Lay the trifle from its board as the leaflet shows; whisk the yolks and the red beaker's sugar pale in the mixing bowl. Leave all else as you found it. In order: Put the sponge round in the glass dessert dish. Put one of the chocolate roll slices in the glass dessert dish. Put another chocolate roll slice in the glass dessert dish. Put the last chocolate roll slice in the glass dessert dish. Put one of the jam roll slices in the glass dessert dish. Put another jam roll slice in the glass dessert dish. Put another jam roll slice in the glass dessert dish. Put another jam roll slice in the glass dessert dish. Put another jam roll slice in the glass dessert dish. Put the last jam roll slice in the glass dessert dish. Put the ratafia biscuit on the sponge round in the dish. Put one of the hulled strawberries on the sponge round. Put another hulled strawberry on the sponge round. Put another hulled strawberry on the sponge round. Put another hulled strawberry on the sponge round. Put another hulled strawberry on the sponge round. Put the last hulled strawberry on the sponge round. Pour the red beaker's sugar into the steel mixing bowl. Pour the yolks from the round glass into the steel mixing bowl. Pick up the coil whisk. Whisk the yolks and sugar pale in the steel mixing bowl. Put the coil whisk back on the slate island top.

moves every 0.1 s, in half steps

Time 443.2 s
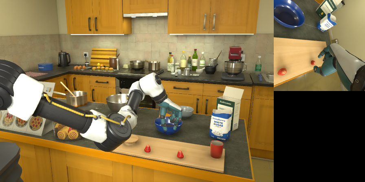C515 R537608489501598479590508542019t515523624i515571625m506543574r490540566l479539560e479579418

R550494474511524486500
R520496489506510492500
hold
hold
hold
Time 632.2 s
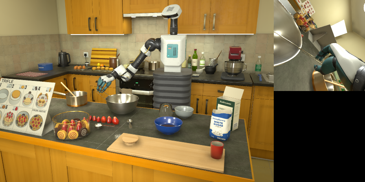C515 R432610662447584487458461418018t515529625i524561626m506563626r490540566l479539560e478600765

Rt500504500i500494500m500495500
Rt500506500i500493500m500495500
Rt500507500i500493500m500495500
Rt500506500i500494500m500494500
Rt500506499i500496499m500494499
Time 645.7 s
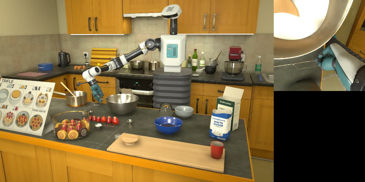C515 R428635680556552435498579561000t514547622i523550625m504549624r490543556l478542551e455574757

R510498487510490524500
R510498485511486528500
R513502485512486530500
R513500482514486531500
R511500483512484533500
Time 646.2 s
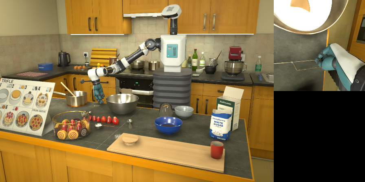C515 R429636677547571448471568567000t514547622i523550625m504549624r490543556l478542551e459581754

R511498486512484533500
R509498489514486531500
R509498492514486531500
R509500492512484533500
R509498492512484533500
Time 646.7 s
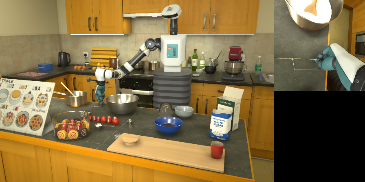C515 R430637675533586461448551568000t514547622i523550625m504549624r490543556l478542551e468592747

R507498493512486533500
R509498494512486530500
R509500494513488527500
R507498496510490524500
R506498497508492520500
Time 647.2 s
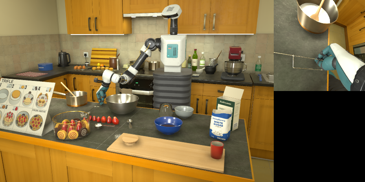C515 R431638674515595473430529565000t514547622i523550625m504549624r490543556l478542551e479601741

R504498499507492516500
R506498497504494513500
R504498499503496511500
R504498499504496510500
hold
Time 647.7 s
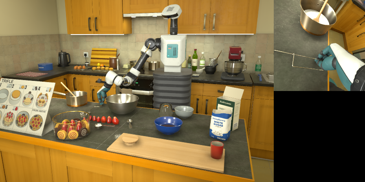C515 R431638674505598478424518562000t514547622i523550625m504549624r490543556l478542551e485604739

hold
hold
hold
hold
hold
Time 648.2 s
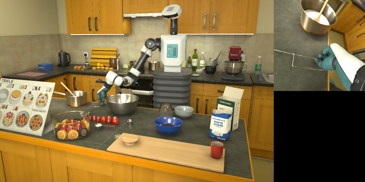C515 R431638673505598478424517562000t514547622i523550625m504549624r490543556l478542551e485605738

R500498500
hold
hold
hold
Rt503511495i498492497m501494497
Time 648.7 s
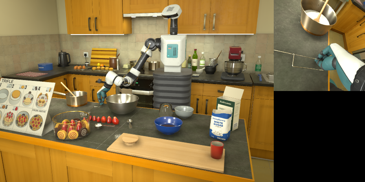C515 R431638673505598478424517562000t514547622i523550625m504549624r490543556l478542551e485604738

Rt502499499i500503500m501503499r500499502l500499501
Rt501485502i500507499m502513501r500498507l501498506
Rt500481502i501515500m501517501r500498509l501498505
Rl500499503
Ri500509501r500500504l500500502
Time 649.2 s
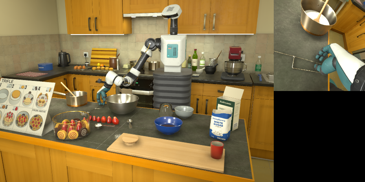C515 R431638673505598478424517562017t515530624i524563625m506563624r490540564l479539556e485604738

Rm501506502
Rm501505502
Ri500502500m501505502l500500502
hold
Rm500505502
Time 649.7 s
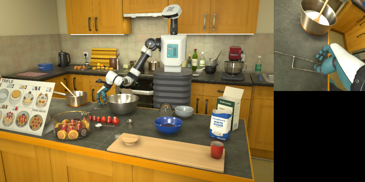C515 R431638673505598478424517562023t515527624i524567626m506565624r490540566l478539559e485604738

Rm500506502l501500501
hold
Rm500506503
Ri500499500m500506503
Rm500507503
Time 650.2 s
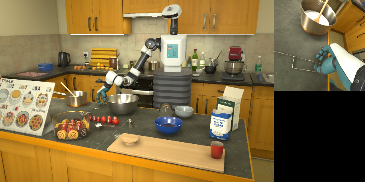C515 R431638673505598478424517562024t515527624i524567626m506565625r490540566l479539560e485604738

hold
R501498501t500494500i500506500m501514502
R501488501t500488500i500512500m501522501
R504476501499500501500m501523501
R506454503498502513500m500516500
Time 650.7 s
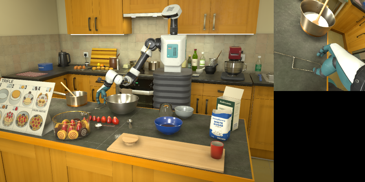C515 R431635674504597478423517562050t515517624i524577626m507587626r490540566l479539560e484604738

R510432507497502525500m499498499
R515412510494504545500m499491499
R521400513492506558500m500490499
R521406513494508559500m500495500
R517422511494506551500
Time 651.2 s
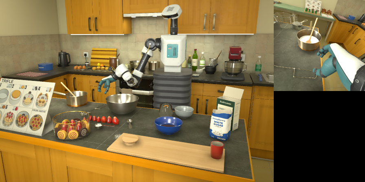C515 R433613676463589474425489566048t515515624i524578626m506579625r490540566l479539560e492609739

R510454507496504530500
R503482503498502513500
hold
hold
hold
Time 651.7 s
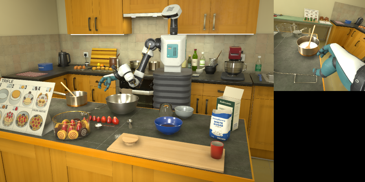C515 R433609677455585473428483567048t515515624i524578626m506579625r490540566l479539560e496610740

hold
hold
R504496499
hold
hold
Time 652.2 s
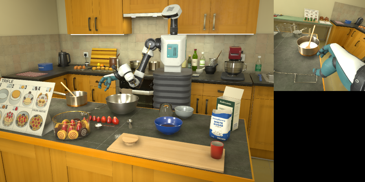C515 R433609677455585473428483567048t515515624i524578626m506579625r490540566l479539560e496610739

hold
hold
hold
hold
hold
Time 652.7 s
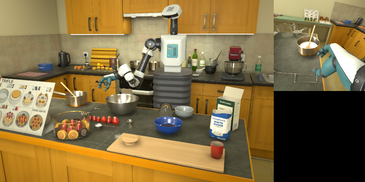C515 R433609677455585473428483567048t515515624i524578626m506579625r490540566l479539560e496610739

hold
hold
hold
hold
hold
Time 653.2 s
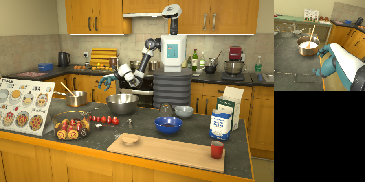C515 R433609677455585473428483567048t515515624i524578626m506579625r490540566l479539560e496610739

hold
hold
hold
hold
hold
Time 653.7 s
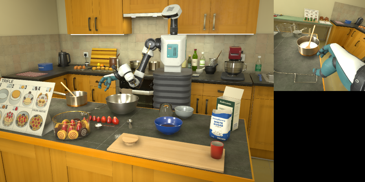C515 R433609677455585473428483567048t515515624i524578626m506579625r490540566l479539560e496610739

done
